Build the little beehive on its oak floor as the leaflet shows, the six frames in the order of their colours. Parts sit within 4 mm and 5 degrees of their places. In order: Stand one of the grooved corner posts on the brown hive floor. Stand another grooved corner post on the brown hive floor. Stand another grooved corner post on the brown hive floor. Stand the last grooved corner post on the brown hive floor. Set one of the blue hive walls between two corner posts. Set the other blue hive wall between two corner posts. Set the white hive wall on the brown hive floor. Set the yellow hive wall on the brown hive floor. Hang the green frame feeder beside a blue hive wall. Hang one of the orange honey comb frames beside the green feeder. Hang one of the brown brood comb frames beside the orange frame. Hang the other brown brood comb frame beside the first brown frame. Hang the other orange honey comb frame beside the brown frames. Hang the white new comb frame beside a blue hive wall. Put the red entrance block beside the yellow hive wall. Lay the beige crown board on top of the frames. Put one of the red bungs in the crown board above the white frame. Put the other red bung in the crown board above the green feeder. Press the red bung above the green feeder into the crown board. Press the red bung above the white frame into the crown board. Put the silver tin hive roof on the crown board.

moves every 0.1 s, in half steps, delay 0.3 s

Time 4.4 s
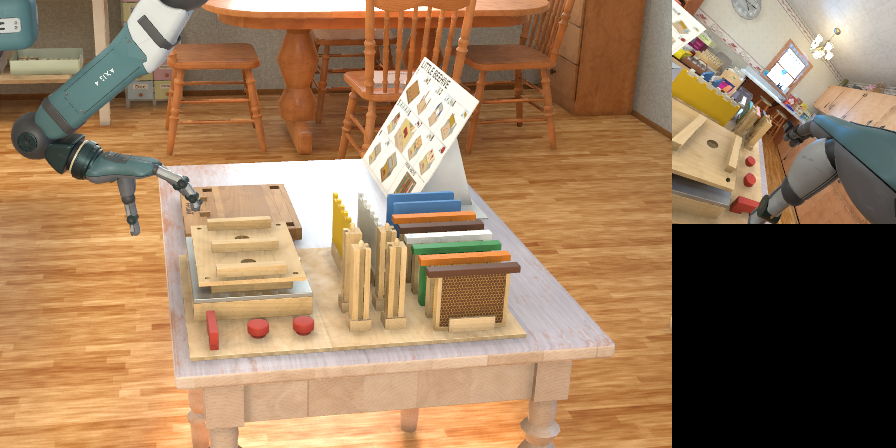C522 R437653639547588497587453486096t515488623i523605624m506606625e449557634

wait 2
Ri501500500
Ri502500500m501500500
Rm502500500
Rm502500500
hold
Ri501500500
hold
Rt500501500i500499500m500499500
R521490484499504503500t500511501i500485501m500488500
R555474460500512507500t500512501i500485501
R577462439501518509500t500515501i500487500m500488500
R581460429502518511500t500513500i500489500m500488500
R573460425502518511500t500513500i500488500m500488500
R568458421502518511500t500512500i500488500m500488500
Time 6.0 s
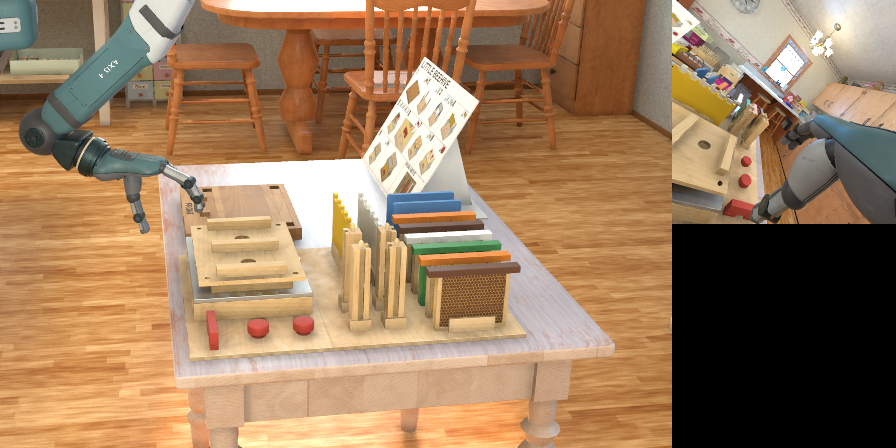C522 R442651636545589495587455483083t515497624i524593626m506597625e450549630

R562460415501518509500t500512500i500490500m500488500
R559460410501518509500i500495500m500493500
R555460408504518509500t500502500i500497500m500495500
R551460406504518509500t500502500m500497500
